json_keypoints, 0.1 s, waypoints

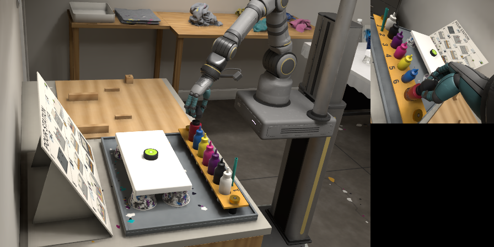R 462 271 144, 1 0 -100, 87 50 1, 26, tips 13 19 104, 18 59 105, 4 58 105. Base. Camera 884 1469 741, -27 -85 -45, -96 26 10
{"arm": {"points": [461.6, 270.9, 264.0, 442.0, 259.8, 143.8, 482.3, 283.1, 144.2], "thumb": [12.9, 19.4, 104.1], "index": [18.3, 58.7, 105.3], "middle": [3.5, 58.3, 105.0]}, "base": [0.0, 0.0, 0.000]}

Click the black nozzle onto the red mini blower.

{"arm": {"points": [460.7, 269.6, 262.6, 447.4, 263.5, 142.5, 475.0, 279.5, 142.8], "thumb": [15.8, 48.0, 93.2], "index": [17.0, 39.2, 98.8], "middle": [4.1, 48.7, 101.5]}, "base": [-0.6, 0.6, 0.000]}
